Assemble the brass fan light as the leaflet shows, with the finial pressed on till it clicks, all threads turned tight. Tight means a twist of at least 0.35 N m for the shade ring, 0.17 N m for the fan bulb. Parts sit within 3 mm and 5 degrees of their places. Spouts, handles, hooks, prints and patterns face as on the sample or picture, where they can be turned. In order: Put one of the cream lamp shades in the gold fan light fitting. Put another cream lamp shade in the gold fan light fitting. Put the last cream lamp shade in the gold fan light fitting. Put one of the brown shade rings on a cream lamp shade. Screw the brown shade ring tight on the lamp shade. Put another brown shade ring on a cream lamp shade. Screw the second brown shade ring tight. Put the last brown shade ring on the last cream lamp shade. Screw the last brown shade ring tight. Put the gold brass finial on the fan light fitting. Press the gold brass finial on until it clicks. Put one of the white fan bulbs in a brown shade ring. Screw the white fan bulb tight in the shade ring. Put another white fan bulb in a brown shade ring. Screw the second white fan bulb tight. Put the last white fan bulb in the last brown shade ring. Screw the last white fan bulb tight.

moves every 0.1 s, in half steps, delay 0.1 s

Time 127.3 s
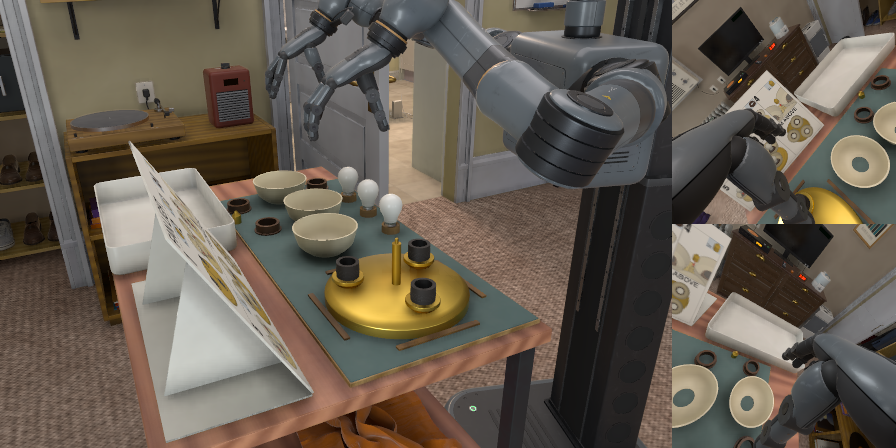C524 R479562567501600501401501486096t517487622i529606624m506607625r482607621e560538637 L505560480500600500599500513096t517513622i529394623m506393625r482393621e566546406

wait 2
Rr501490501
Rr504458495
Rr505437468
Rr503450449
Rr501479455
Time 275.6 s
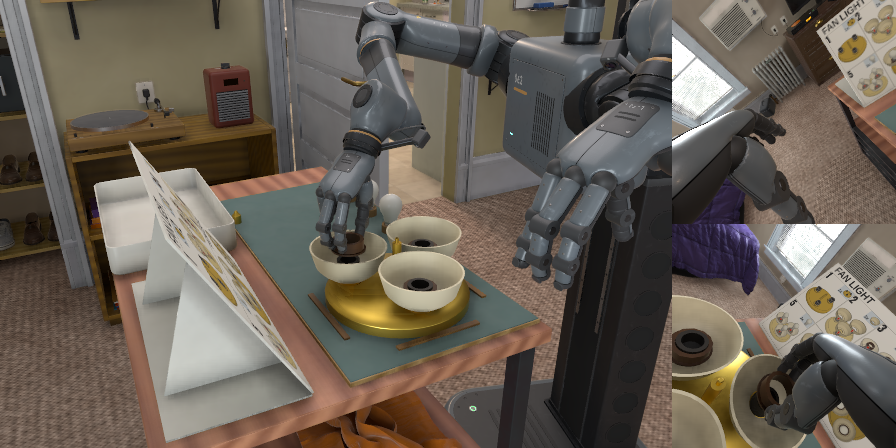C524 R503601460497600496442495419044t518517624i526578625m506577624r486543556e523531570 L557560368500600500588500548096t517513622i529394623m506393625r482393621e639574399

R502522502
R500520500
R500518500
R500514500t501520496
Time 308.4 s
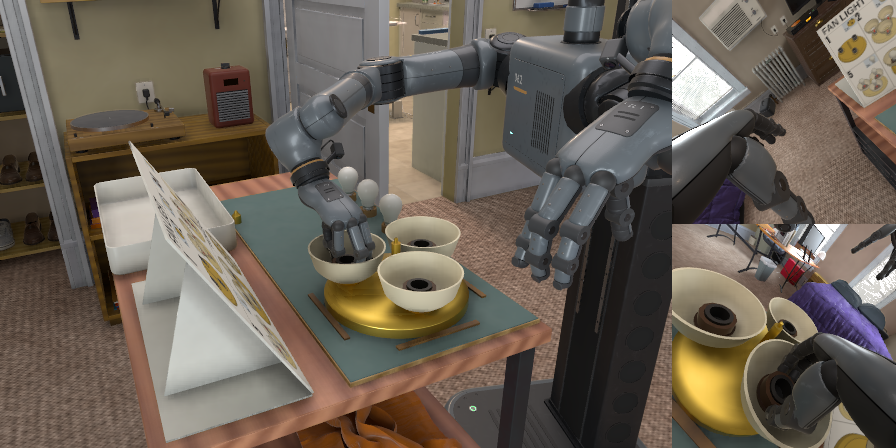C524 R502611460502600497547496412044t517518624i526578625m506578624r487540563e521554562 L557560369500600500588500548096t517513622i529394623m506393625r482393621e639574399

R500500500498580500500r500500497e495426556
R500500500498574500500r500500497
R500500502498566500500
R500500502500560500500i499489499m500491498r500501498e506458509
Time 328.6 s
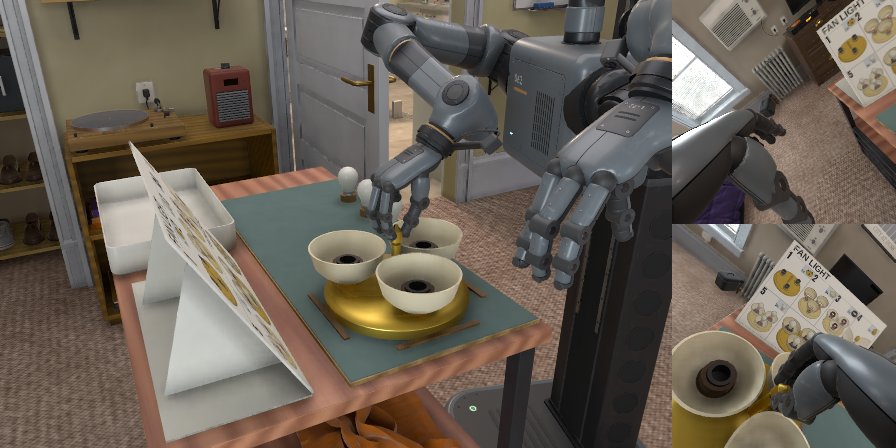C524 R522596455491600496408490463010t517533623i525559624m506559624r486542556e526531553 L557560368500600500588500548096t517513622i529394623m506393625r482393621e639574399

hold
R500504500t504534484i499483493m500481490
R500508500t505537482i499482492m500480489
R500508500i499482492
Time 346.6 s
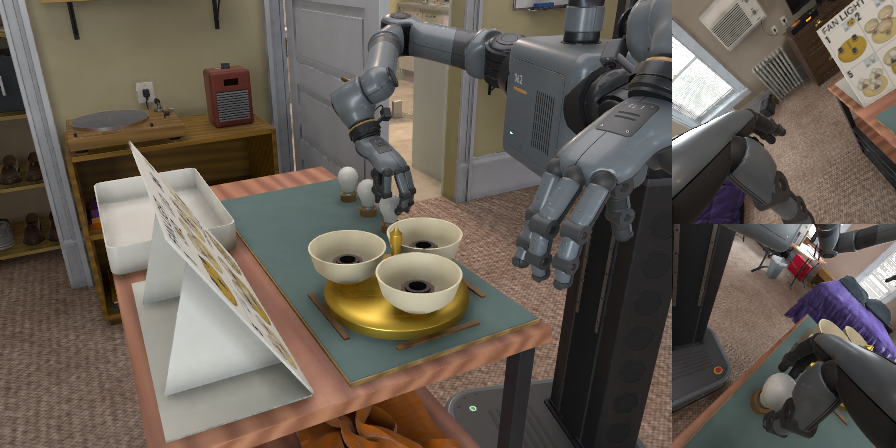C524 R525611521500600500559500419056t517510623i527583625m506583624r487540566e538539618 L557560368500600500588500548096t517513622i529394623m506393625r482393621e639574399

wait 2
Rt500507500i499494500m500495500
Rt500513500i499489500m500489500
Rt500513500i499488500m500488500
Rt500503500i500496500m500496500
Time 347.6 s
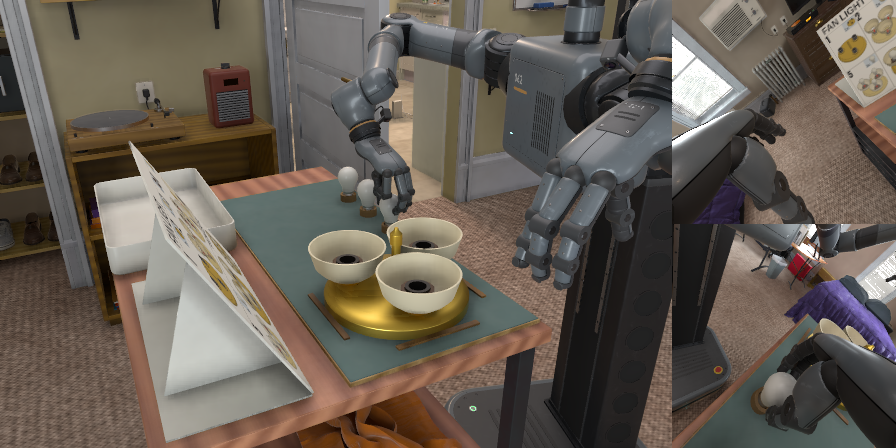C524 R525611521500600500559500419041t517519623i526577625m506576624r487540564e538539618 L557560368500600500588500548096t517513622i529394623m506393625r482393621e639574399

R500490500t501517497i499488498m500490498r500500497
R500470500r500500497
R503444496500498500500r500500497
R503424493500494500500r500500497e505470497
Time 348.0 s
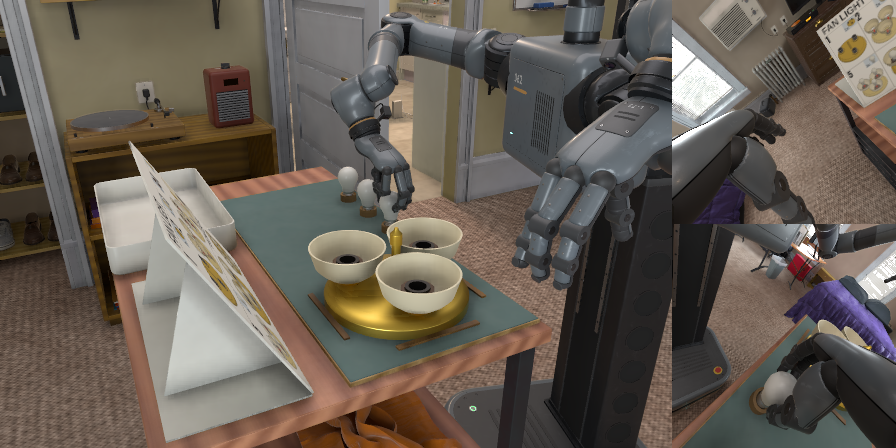C524 R525607521500600500559500419040t516519623i526576625m506575624r487540561e539537619 L557560368500600500588500548096t517513622i529394623m506393625r482393621e639574399

R508414479500490500500e495468483
R514412458500488498500e484468468
R522424437500488498500t502518496r500501499
R524442417500488500500
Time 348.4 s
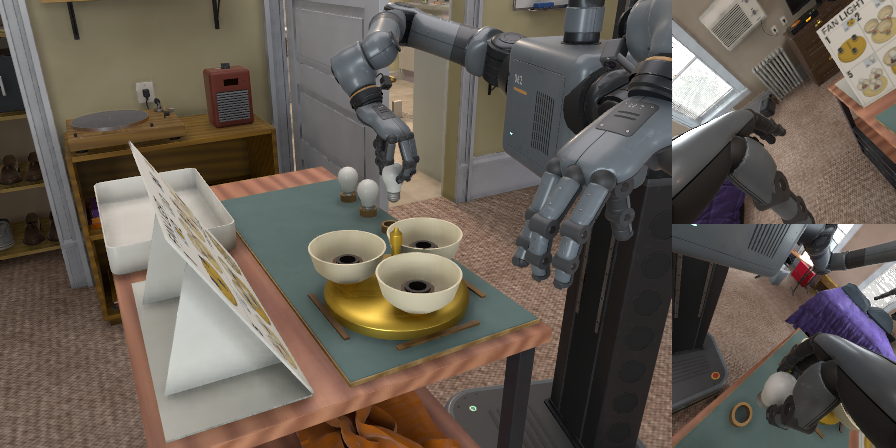C524 R528589515500600500565500424040t516519623i526576625m506575624r487540558e536531612 L557559369500600500588500548096t517513622i529394623m506393625r482393621e639574399

R525464405500486500500
R524482399500484500500m500492498r500501499e456494404
R520494396500486500500e462496395
R514498395500486500500e469502390
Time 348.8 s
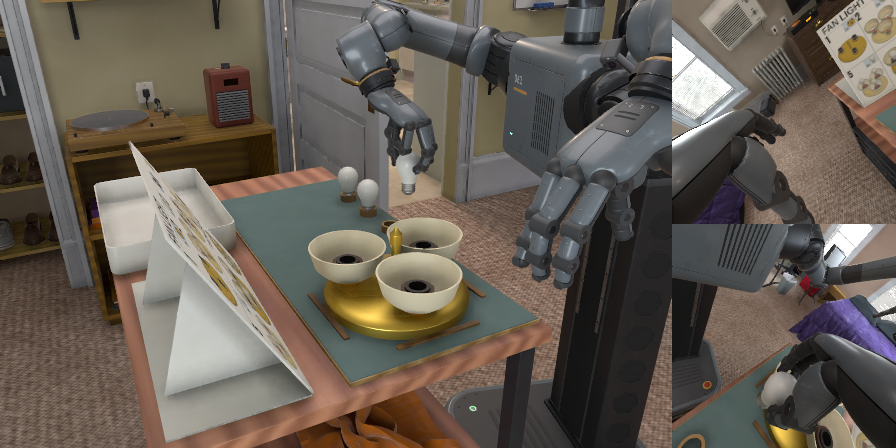C524 R533582494500600500573501431040t516519623i526576625m506575624r487542557e526529592 L557559368500600500588500548096t517513622i529394623m506393625r482393621e639574399

R508500396498486500500e477508389
R504502395498486500500e487510389
R498502394498484500500e496516385
R494502395498484500500e507516383
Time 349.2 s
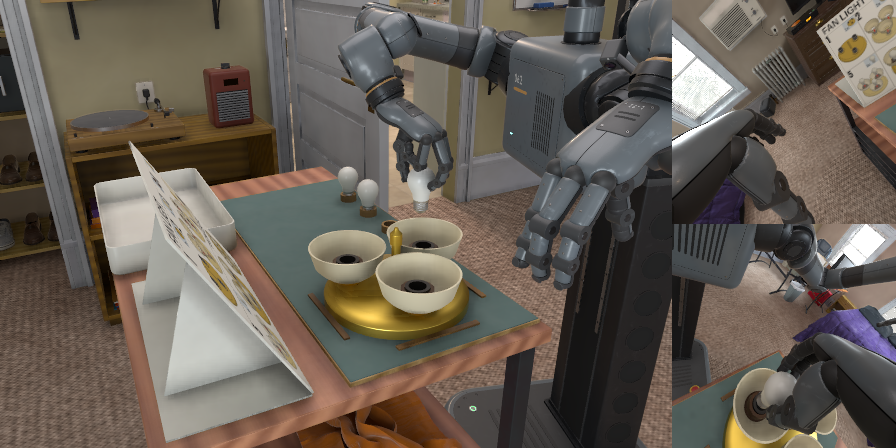C524 R534582472500600501579500439040t516519623i526576625m506575624r487542557e523532567 L557560368500600500588500548096t517513622i529394623m506393625r482393621e639574399

R488504394498486502500
R484510395498488502500
R480518402498488502500
R478526414500490502500e555520384
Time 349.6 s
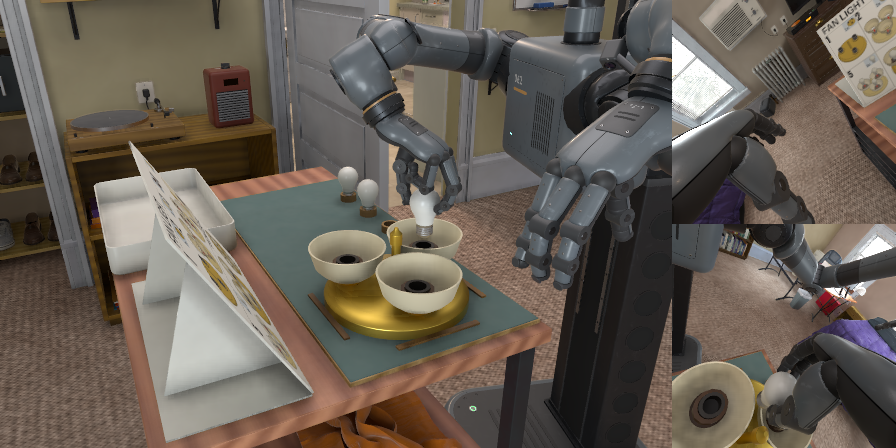C524 R531584449501600500586500448040t516519623i526576625m506575624r487542557e529537541 L557560368500600500588500548096t517513622i529394623m506393625r482393621e639574399

R480534435500492502500e558514401
R487538461e541516437
R491530484498498502500
R494514497
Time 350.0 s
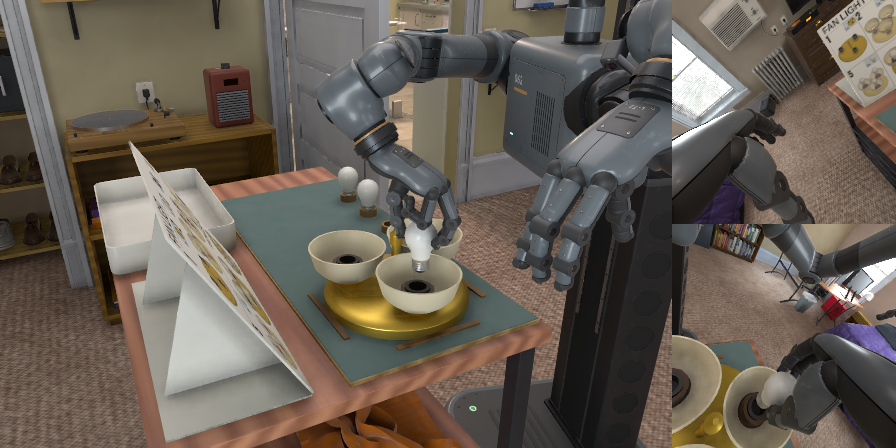C524 R529591437500600501588500453040t516519623i526576625m506575624r487542557e538541525 L557560368500600500588500548096t517513622i529394623m506393625r482393621e639574399

hold
hold
hold
R498508500
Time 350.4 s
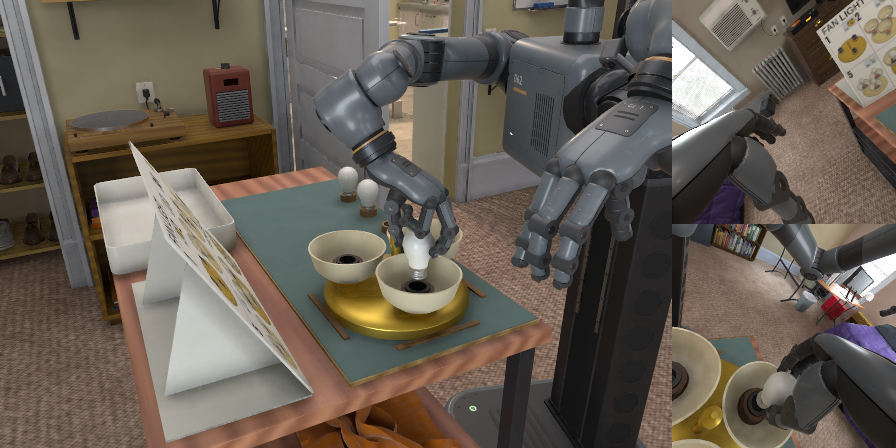C524 R528592436500600500588500453040t516519623i526576625m506575624r487542557e538541526 L557560368500600500588500548096t517513622i529394623m506393625r482393621e639574399

R498516502
R500518502
R500518500
R500518500
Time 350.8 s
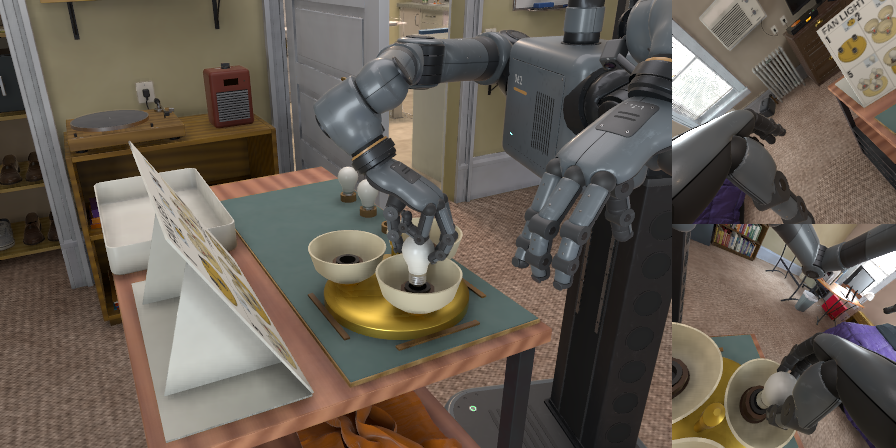C524 R528595437500600500588500453040t516519623i526576625m506575624r487542557e538543525 L557560368500600500588500548096t517513622i529394623m506393625r482393621e639574399

R500520500
R500512500
hold
hold
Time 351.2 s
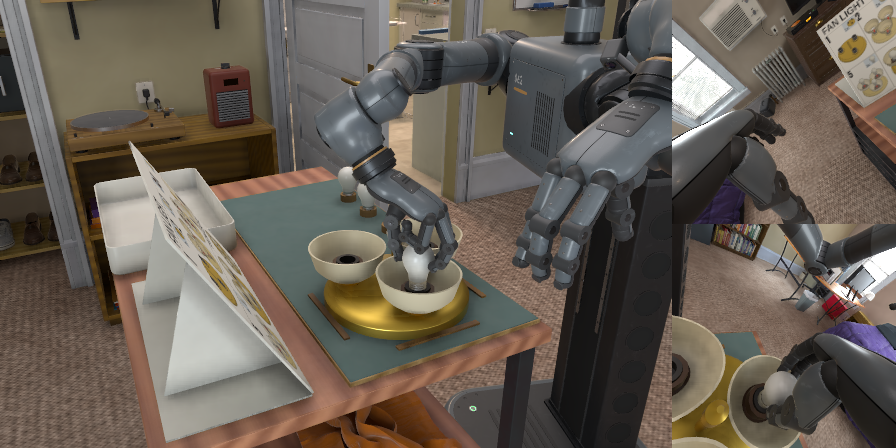C524 R528598437500600500588500453040t517519623i526575624m506575624r487542557e538544525 L557559368500600500588500548096t517513622i529394623m506393625r482393621e639574399

hold
hold
Re498512502
hold
R498504500500506500500e490520510
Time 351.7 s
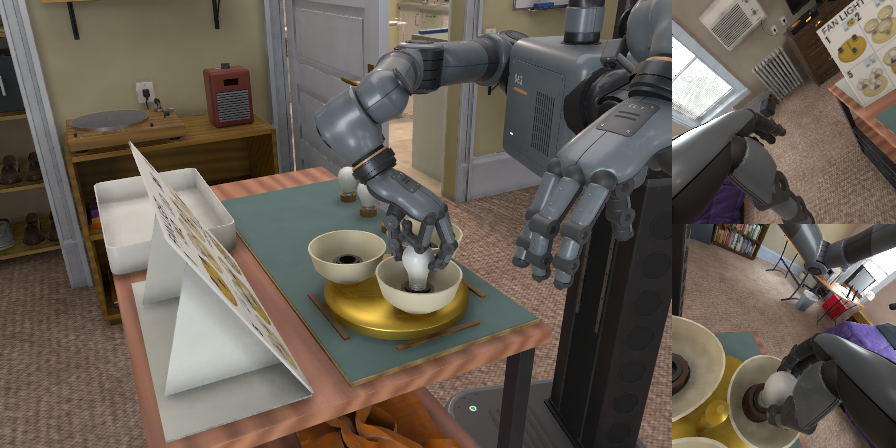C524 R528598436500600500588500453040t517519623i526575624m506575624r487542557e538545526 L557560368500600500588500548096t517513622i529394623m506393625r482393621e639574399

R498502502500518500500e474522528
R498502502500540500500
R498502502500570500500
R498502502500588500500e453468593
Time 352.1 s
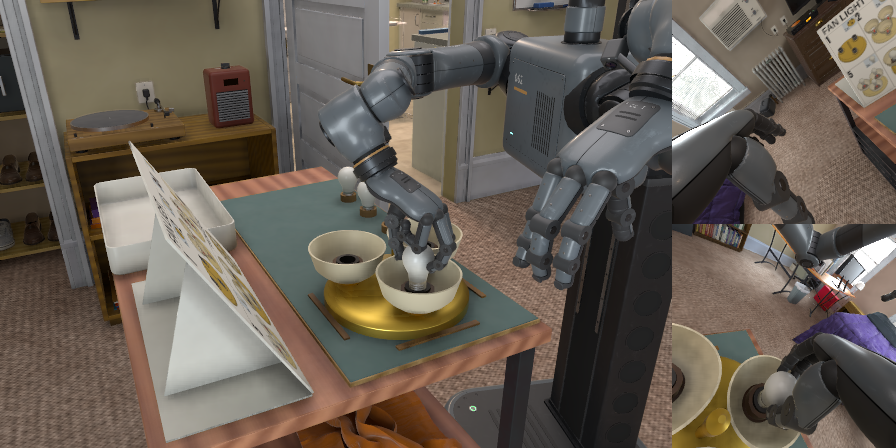C524 R528598436499600500576501435040t517519623i526575624m506575624r487542557e530547537 L557560368500600500588500548096t517513622i529394623m506393625r482393621e639574399

R500502502498590500500
R500502502498588500500
R500500502498582498500e505412527
R498500500498576498500
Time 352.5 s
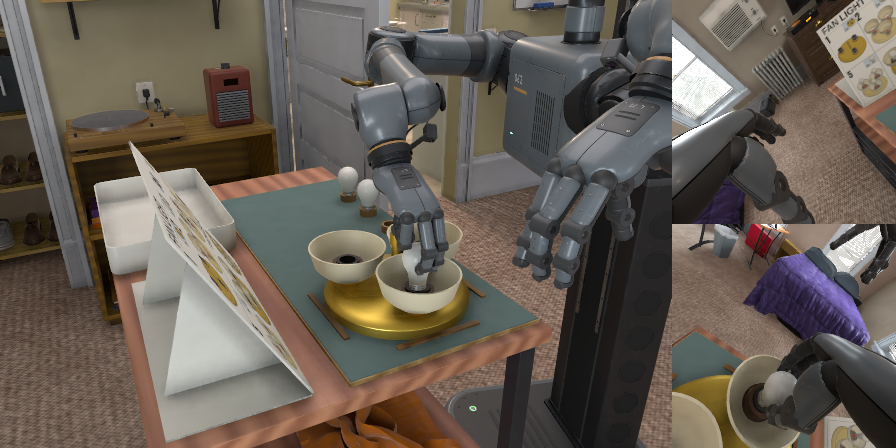C524 R528598437499600500521500402040t517519623i526576624m506575624r487542557e527533548 L557560368500600500588500548096t517513622i529394623m506393625r482393621e639574399

R498500500500574500500e525426495
R500498502500578500500e509478496
R498498500500582498500e498516491
R498496500498588498500
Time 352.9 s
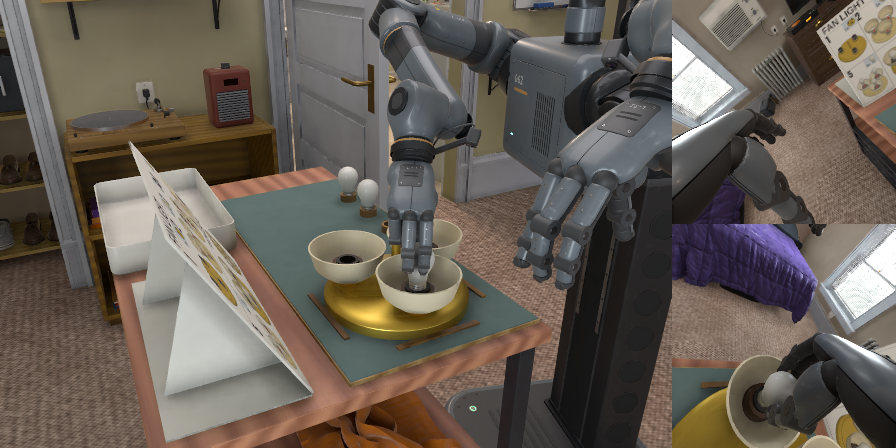C524 R528598437500600501466501406040t517519623i526576624m506575624r487542557e529526547 L557560368500600500588500548096t517513622i529394623m506393625r482393621e639574399

R498496500498596500500
R498496498500600502500e537488436
R498496498500602500500
R498496498500588500500t500519496i499490498r500501499
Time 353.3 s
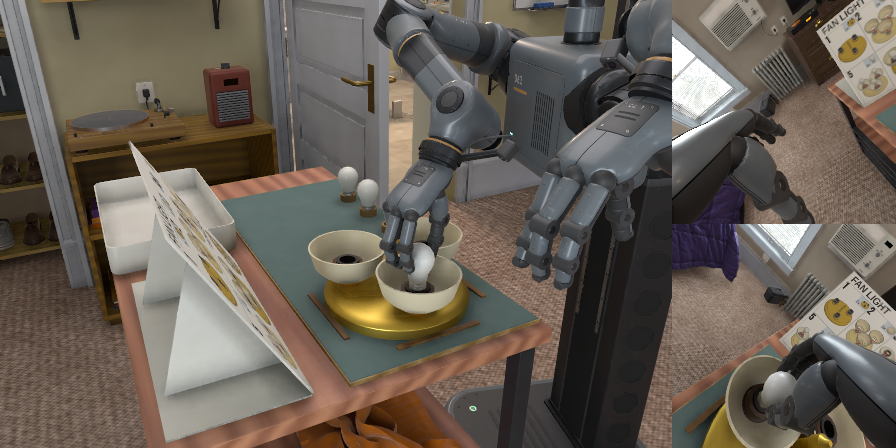C524 R528598437500600500413500450040t517518623i526575624m506574624r487542557e536525535 L557560368500600500588500548096t517513622i529394623m506393625r482393621e639574399

R498496500500564500500e526520452
R498496500500538500500
Re502516492
R498494502500504500500
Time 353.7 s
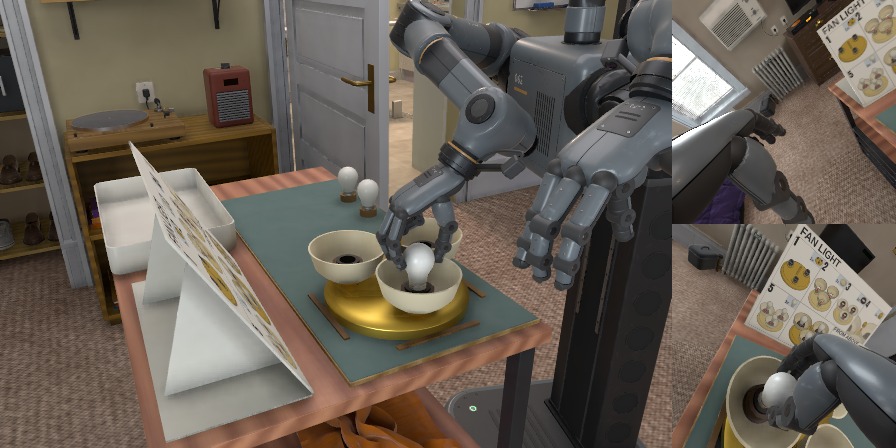C524 R528598436500600500401500489040t515518623i526575624m506574624r486543556e539529528 L557560368500600500588500548096t517513622i529394623m506393625r482393621e639574399

hold
Rt502518497i500492499
Rt501509499i500496499m500497499
Rt500500499i500500499m500501500
R498494502498498500500t500499500i500501500
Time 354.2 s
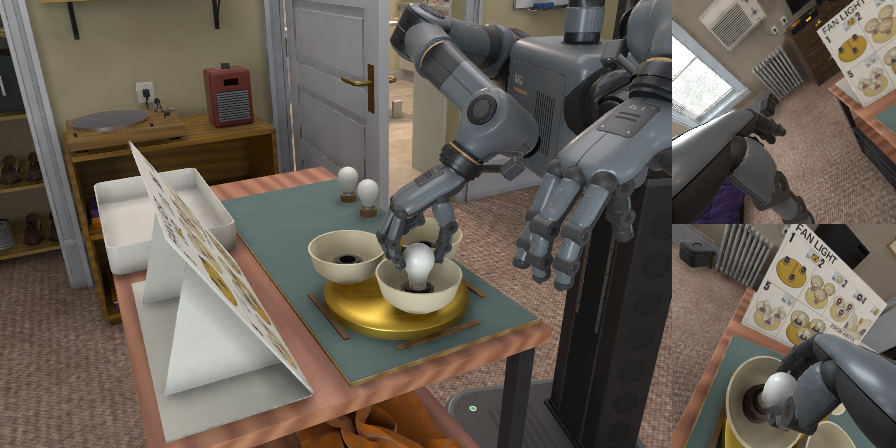C524 R528598436500600500401500490041t516517623i526575624m506575624r486543556e539530528 L557560368500600500588500548096t517513622i529394623m506393625r482393621e639574399

R500494502498496500500t500499500i500502500m500502500
R502496500500494498500t500499500i500502500m500502500
R502500500500490498500t500498500i500503500m500504500
R500502500500470500500t500497500i500503500m500504500r500499502
